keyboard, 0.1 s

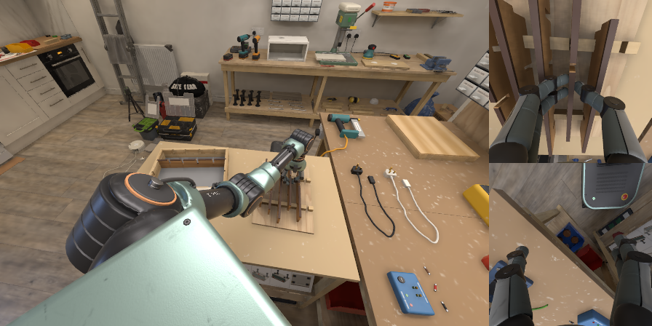R 312 660 -159, 6 100 -4, -66 7 75, 126, tips 0 -75 146, 12 74 147, -12 74 147. L 209 659 536, 0 100 0, 98 0 -18, 5, tips 0 13 146, 12 -10 147, -12 -10 147. Base. Head 49 45. Camera 721, 0 71 70, 100 0 0

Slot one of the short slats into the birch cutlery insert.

L> x5 thumb 0 -8 -3 index 0 6 -2 middle 0 6 -2
